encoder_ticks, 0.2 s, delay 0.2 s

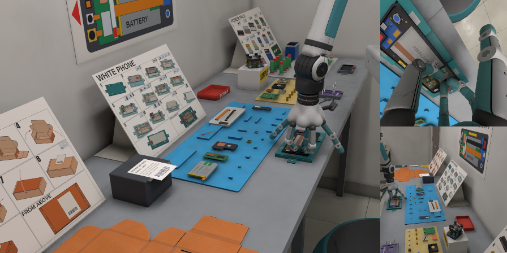R joints -36 32 128 -6 20 -29, 391 234 16, 4 -2 -100, 33 94 0, 12, tips 0 -14 133, 100 -32 139, 8 12 132, -8 12 133, -103 -34 137. Torso joints 705. Base. Camera 519 1361 576, 16 -90 -39, -99 -15 -6
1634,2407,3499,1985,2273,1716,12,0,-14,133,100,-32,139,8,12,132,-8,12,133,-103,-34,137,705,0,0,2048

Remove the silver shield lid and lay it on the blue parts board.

1634,2396,3502,1988,2281,1713,0,0,-5,127,97,-32,142,5,5,127,-4,5,127,-92,-30,144,705,0,0,2048
